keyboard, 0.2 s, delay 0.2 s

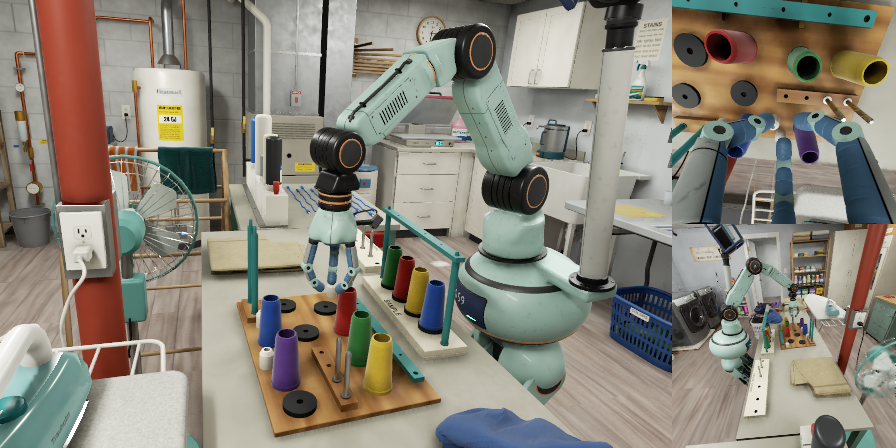R 9 354 773, 0 100 1, -10 1 -100, 24, tips 0 -20 147, 17 10 147, -18 10 146. Base. Camera 525, 2 29 96, 100 -5 0

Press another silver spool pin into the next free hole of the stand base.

> d8 f9 s31 q1
